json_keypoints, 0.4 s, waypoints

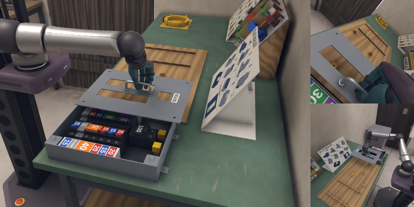R 557 -86 146, 3 3 -100, -14 99 2, 0, tips 16 45 123, 22 52 126, 5 43 121, -13 47 122, -27 51 109. Base. Camera 844 -919 672, -21 80 -56, 96 26 1
{"arm": {"points": [553.2, -89.2, 265.7, 558.7, -95.7, 145.6, 555.9, -75.9, 146.1], "thumb": [16.3, 44.7, 122.6], "index": [21.8, 52.0, 126.1], "middle": [4.7, 43.0, 120.8], "ring": [-12.8, 46.6, 122.0], "little": [-27.5, 50.7, 109.4]}, "base": [0.0, 0.0, 0.000]}

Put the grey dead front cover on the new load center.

{"arm": {"points": [527.3, -207.7, 258.3, 532.8, -214.1, 138.2, 529.9, -194.4, 138.7], "thumb": [21.3, 83.7, 96.6], "index": [16.9, 17.6, 105.3], "middle": [5.4, 37.2, 117.1], "ring": [-12.7, 46.4, 122.0], "little": [-23.7, 45.9, 107.5]}, "base": [0.0, 0.1, 0.000]}
